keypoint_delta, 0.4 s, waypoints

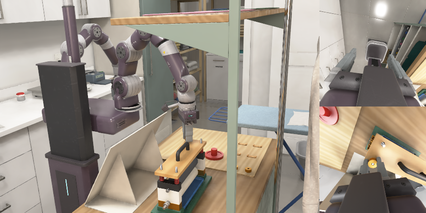R 92 501 1223, 1 100 0, 20 0 -98, 25. L -263 516 1926, 0 100 0, 88 0 -48, 94. Base. Camera 693, -1 28 96, 100 5 0

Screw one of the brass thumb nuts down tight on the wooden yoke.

R501500499522499472478500530 L501500500 B500500500
